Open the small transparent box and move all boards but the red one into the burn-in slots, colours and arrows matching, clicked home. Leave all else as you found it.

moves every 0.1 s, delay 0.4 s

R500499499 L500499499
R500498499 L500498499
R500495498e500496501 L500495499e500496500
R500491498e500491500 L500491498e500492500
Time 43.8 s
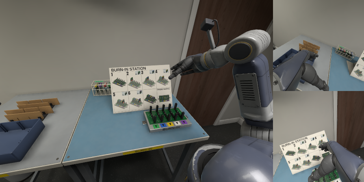C532 R537546359429566525537504593096t515488623i521606624m504606625r487607622l472604602e600578302 L383560309557565551571492430096t515512623i521394624m504394625r487393622l472396602e379595231 E469531

R500486498e500487500 L500486498e501487500
R500482499e500483500 L500482498e501483500
R500479499e500479501 L500479499e500480500
R500476499e499477502 L500476499e499477501
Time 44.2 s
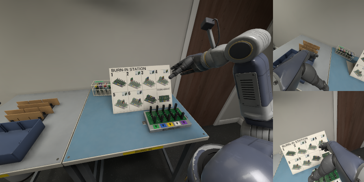C532 R537546359429567525537504593096t515488623i521606624m504606625r487607622l472604602e600577302 L383559309557565550571492430096t515512623i521394624m504394625r487393622l472396602e379595231 E469531

R500474499e499476502 L500475499e499476501
R500475498e500477501 L501476499e500477501
R501477498e500478501 L501477498e500478501
R501479499e500480500 L500479498e500480500
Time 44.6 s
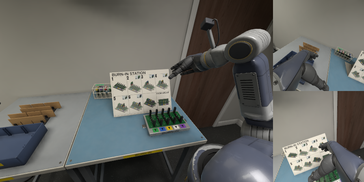C532 R537545359429567525537504593096t515488623i521606624m504606625r487607622l472604602e600577302 L383558309557565550571492430096t515512623i521394624m504394625r487393622l472396602e379594232 E469531

R500480499e500481500 L500480499e500481500
R500481499e500481501 L500481499e500481500
R500481498e499482501 L500481499e500482500
R500481498e499482501 L500481499e501482500
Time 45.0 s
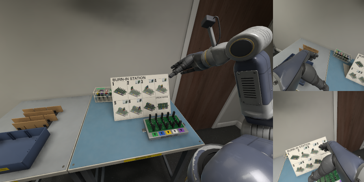C532 R537544359430567525537504593096t515488623i521606624m504606625r487607622l472604602e600576302 L383558309557565550571492430096t515512623i521394624m504394625r487393622l472396602e379594232 E469531

R500479499e500480500 L500479498e501480500
R500478499e500478500 L500478498e500479500
R501479498e500479500 L500479498e500480500
R500479498e499480501 L500479499e500480501
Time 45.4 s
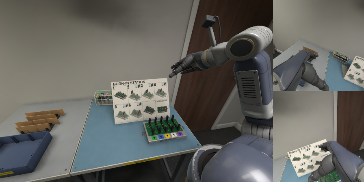C532 R537545359430567525537504593096t515488623i521606624m504606625r487607622l472604602e600576302 L383558309557565550571492430096t515512623i521394624m504394625r487393622l472396602e379594232 E469531

R500479499e499480501 L500480499e500480500
R500479499e500480501 L500479499e500480500
R500479498e500480501 L500479498e500480501
R500480498e500481501 L501480498e500481501
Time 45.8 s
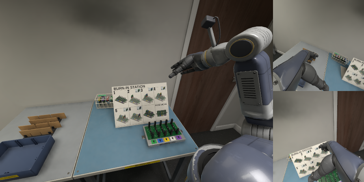C532 R537545359430567525537504593096t515488623i521606624m504606625r487607622l472604602e600577302 L383558309557565550571492430096t515512623i521394624m504394625r487393622l472396602e379595232 E469531

R500482499e500482500 L501482499e501483500
R500480499e500481500 L500480499e501481500
R501477498e499478501 L500478499e500478500
R501478498e499479501 L500478498e500479500
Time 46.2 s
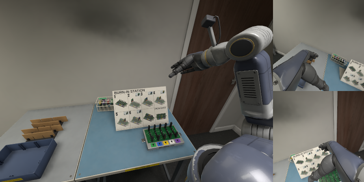C532 R537544359430567525537504593096t515488623i521606624m504606625r487607622l472604602e600577302 L383558309557565550571492430096t515512623i521394624m504394625r487393622l472396602e379595232 E469531

R500479498e500480500 L500479498e500480500
R500479498e500480500 L500480498e500480500
R500480499e500480501 L500480499e500481500
R500483499e500483500 L500483499e501483500
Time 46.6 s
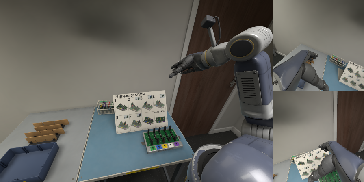C532 R537544359430567525537504593096t515488623i521606624m504606625r487607622l472604602e600578302 L383558309557565550571492430096t515512623i521394624m504394625r487393622l472396602e379595232 E469531

R500487499e500487499 L500487498e502487499
R500491498 L501491498e501491499
R500495498
hold
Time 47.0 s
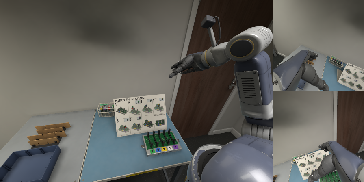C532 R537545359429567525537504593096t515488623i521606624m504606625r487607622l472604602e600577302 L383558309557565550571492430096t515512623i521394624m504394625r487393622l472396602e379594232 E469531

hold
hold
hold
hold
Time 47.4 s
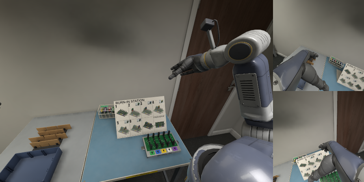C532 R537546359430566525537504593096t515488623i521606624m504606625r487607622l472604602e600578302 L383560309557565550571492430096t515512623i521394624m504394625r487393622l472396602e379595231 E469531

B501500496
B504499488
B508497478
B511496469
B514495460
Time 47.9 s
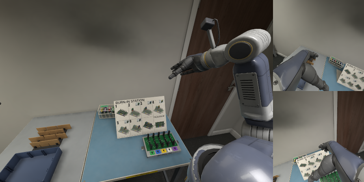C532 R537546359429567525537504593096t515488623i521606624m504606625r487607622l472604602e600577302 L383559309557565550571492430096t515512623i521394624m504394625r487393622l472396602e379595231 E469531

B517494452
B520493444
B521492437
B523492431
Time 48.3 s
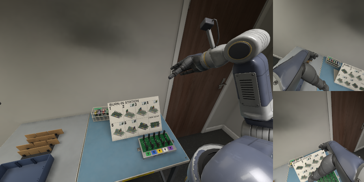C532 R537546360430567525537504593096t515488623i521606624m504606625r487607622l472604602e600577303 L383559309557565551571492430096t515512623i521394624m504394625r487393622l472396602e380595232 E469531

B525491427
B526490424
B527489422
B527490420
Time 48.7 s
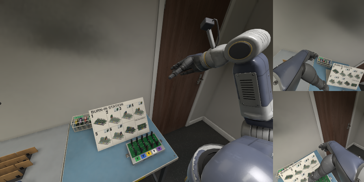C532 R537546359430567525537504593096t515488623i521606624m504606625r487607622l472604602e600577302 L383559309557565550571492430096t515512623i521394624m504394625r487393622l472396602e380595231 E469531

B527490421
B526490423
B525490425
B524491429
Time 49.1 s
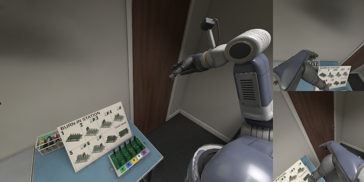C532 R537546359430567525537504593096t515488623i521606624m504606625r487607622l472604602e600577302 L383559309557565550571492430096t515512623i521394624m504394625r487393622l472396602e380595231 E469531

B523492434
B521493441
B518493448
B515494456
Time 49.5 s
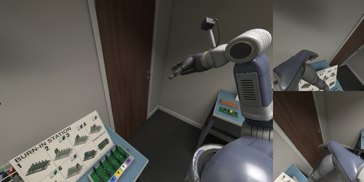C532 R537546359429566525537504593096t515488623i521606624m504606625r487607622l472604602e600577302 L383559309557565550571492430096t515512623i521394624m504394625r487393622l472396602e380595231 E469531

B512496464
B509497473
B506498483
R499499497
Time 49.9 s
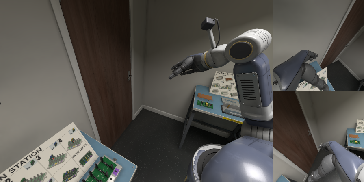C532 R537546359429567524537505593096t515488623i521606624m504606625r487607622l472604602e600577301 L383559309557565550571492430096t515512623i521394624m504394625r487393622l472396602e380595230 E469531

hold
hold
hold
hold
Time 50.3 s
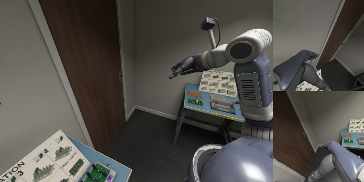C532 R537546359429566525537505593096t515488623i521606624m504606625r487607622l472604602e600577301 L383559308557565550571492430096t515512623i521394624m504394625r487393622l472396602e379595230 E469531

hold
hold
hold
hold
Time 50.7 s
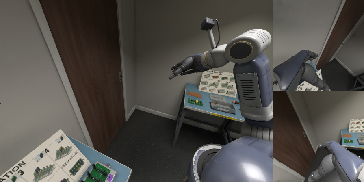C532 R537546359430567525537504593096t515488623i521606624m504606625r487607622l472604602e600578302 L383559309557565551571492430096t515512623i521394624m504394625r487393622l472396602e379595231 E469531

E501500
E513504
E537512
E568522
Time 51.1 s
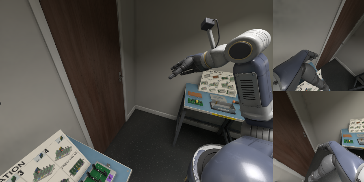C532 R537546359429567525537505593096t515488623i521606624m504606625r487607622l472604602e600577302 L383559309557565550571492430096t515512623i521394624m504394625r487393622l472396602e379595231 E469531

E599532
E625540
E643546
E651548
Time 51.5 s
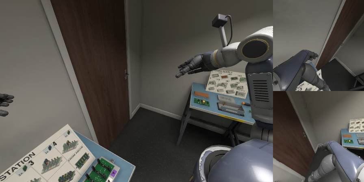C534 R554545353433567534549504587096t515488623i521606624m504606625r487607622l472604602e609576288 L395558323563565543561492421096t515512623i521394624m504394625r487393622l472396602e381594247 E477534

E648547
E635543
E613537
E583527
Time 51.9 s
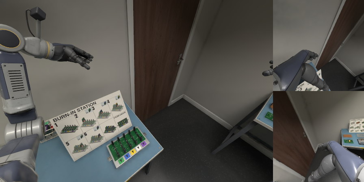C545 R615540302463567565589504546096t515488623i521606624m504606625r487607622l472604602e624572217 L465554365576565501508492401096t515512623i521394624m504394625r487393622l472396602e412590309 E510544

E549516
hold
hold
hold
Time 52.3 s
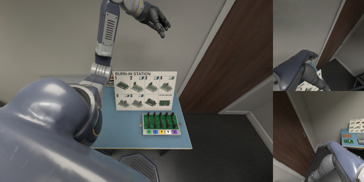C555 R636537234501567575600504495096t515488623i521606624m504606625r487607622l472604602e602569156 L539550364566565462456492410096t515512623i521394624m504394625r487393622l472396602e465586343 E541554

hold
hold
hold
hold
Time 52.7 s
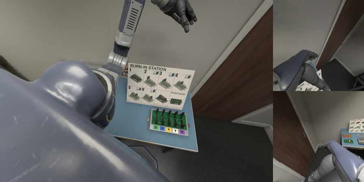C556 R636536223507567574599504487096t515488623i521606624m504606625r487607622l472604602e595568148 L550550361563565457449492414096t515512623i521394624m504394625r487393622l472396602e474586346 E545556

Li499500500m500507500r500502500
Li497500500m500533494r500520501l501508504
Li495500500m501556473r501552487l503537506
Li495500500m502552456r502563458l507561486
Lm502530460r502544447l507556457
Lm501509477r502516459l505528452
Lm501503491r501502485l501504470
Lm500500494r500500498l500499493
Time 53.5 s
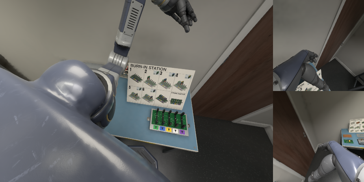C556 R636536223507567574599504487096t515488623i521606624m504606625r487607622l472604602e595568148 L550550361563565457449492414080t515512623i517395624m505439611r488430618l473418609e474586346 E545556

Lm500500496r500500498l500500498
Lr500499497l500500498
Ll500500498
Lr500500498
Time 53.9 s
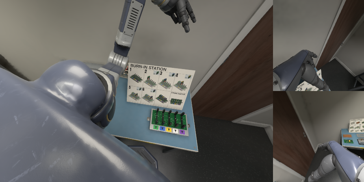C556 R636536223507567574599504487096t515488623i521606624m504606625r487607622l472604602e595568148 L550550361563565457449492414071t515512623i515395624m506457578r490460569l479461561e474586346 E545556

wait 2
L489500502501498501500t500493502i500513502
L478500504501496502500t500488502i500517502
L467500506502494502500t500489501i500516501e475499501
L459500507502493503500t500489500i500511500e457493501
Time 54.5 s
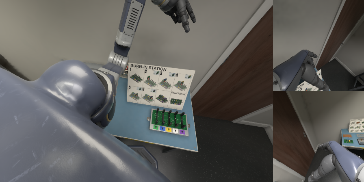C556 R636536223507567574599504487096t515488623i521606624m504606625r487607622l472604602e595568148 L550550361563565457449492414072t515512623i515395624m506457575r490460566l479461560e474586346 E545556

L456500508502492504500t500491500i500511500e447487499
L456500508503490505500t500490500i500512500e449486496
L457500508503489506500t500489500i500511500e453485493
L458500508502489507500t500491500i500505500e455483490
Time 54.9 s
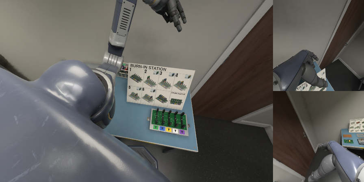C556 R636536223507566574599505487096t515488623i521606624m504606625r487607622l472604602e595568148 L537550364564568464457493410050t515500625i515413626m506457575r490460566l479461560e462585346 E545556

L458500508502488507500t500491500i500505500e455482486
L457501507502487507500t500491500e455480482
L457501507502487508500t500498499i500506499e462482482
L457500508502486508500t501485497i502518496m500500497r500500498l500499498e467480481
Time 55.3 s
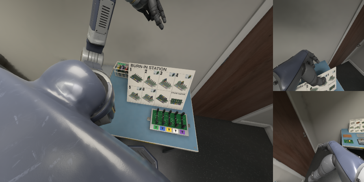C556 R636536223507567574599504487096t515488623i521606624m504606625r487607622l472604602e596568148 L521551367563574476471493405033t515489625i515425626m506457574r490460566l479461560e446580344 E545556

L458501508501486508500t500498499i500503499m500499500r500500499l500499500e472480481
L459503508500485509500t501486498i501510498m500500498r500500498l500500499e477487483
L460506509500485509500t499504501i498490502m500500502r500500501l500501501e484490486
L461509511500485509500e485494486
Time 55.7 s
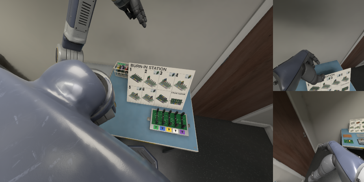C556 R636536223507567574599504487096t515488623i521606624m504606625r487607622l472604602e596568149 L502552372557581490491494401023t515481624i515430625m506457574r490460566l479461560e427572337 E545556

L463513512499484509500
L465518512499484509500
L469524513498484510500
L474528513498484509500i500499500
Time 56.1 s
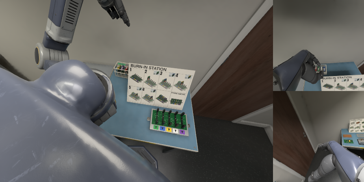C556 R636537223507567574599504487096t515488623i521606624m504606625r487607622l472604602e596568149 L482555377545589503518495402016t515475624i515432625m506457574r490460565l478461559e414566327 E545556

L480532513497484509500e499502498
L486536513496484509500e502501502
L492539513496484508500e507503507
L498540512496484508500e510502511
